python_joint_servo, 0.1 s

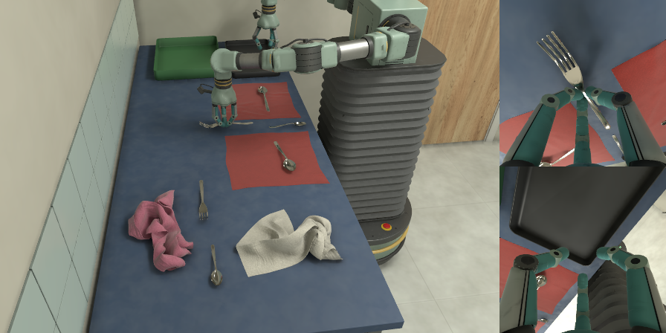R joints 93 57 -85 120 -124 117 25, 421 -271 118, 0 1 -100, -100 1 0, 49, tips 0 -33 146, 28 16 146, -28 16 146. L joints 92 19 -106 49 -108 95 -90, 655 201 32, 0 0 -100, -1 -100 0, 2, tips 0 13 147, 6 -4 146, -6 -4 146. Torso joints 340. Base. Camera 747 1569 874, -11 -79 -61, -99 13 0
right.servo_j([1.623, 0.991, -1.489, 2.098, -2.170, 2.035, 0.436])
right.gripper.move(0.049)
right.move_thumb(0.000, -0.033, 0.146)
right.move_index(0.028, 0.016, 0.146)
right.move_middle(-0.028, 0.016, 0.146)
left.servo_j([1.598, 0.334, -1.842, 0.859, -1.879, 1.656, -1.573])
left.gripper.move(0.002)
left.move_thumb(0.000, 0.013, 0.147)
left.move_index(0.006, -0.004, 0.146)
left.move_middle(-0.006, -0.004, 0.146)
torso.move(0.340)
base.move(0.000, 0.000, 0.000)

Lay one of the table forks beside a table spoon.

right.move_index(0.028, 0.017, 0.146)
right.move_middle(-0.028, 0.017, 0.146)
left.servo_j([1.618, 0.336, -1.846, 0.864, -1.875, 1.675, -1.581])
left.gripper.move(0.000)
left.move_thumb(0.000, -0.001, 0.140)
left.move_index(-0.010, 0.005, 0.135)
left.move_middle(0.009, 0.005, 0.136)
